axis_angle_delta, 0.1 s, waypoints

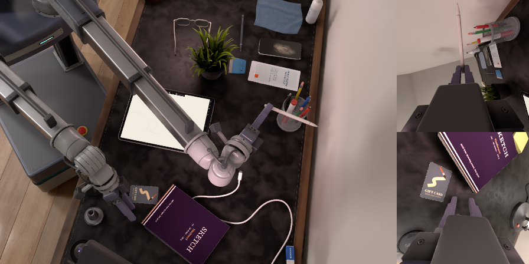R 779 27 40, 47 13 -87, 84 -37 40, 30. L 784 478 221, -36 92 -11, -9 -16 -98, 8. Camera 1117 -27 1274, -33 26 -91, 55 83 4

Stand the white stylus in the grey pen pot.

right position: 0.0 0.0 0.0; rotation: -0.13 0.82 -0.55 0.6
left position: -1.6 1.5 5.3; rotation: 0.13 0.99 0.06 25.2; gripper: 0.0
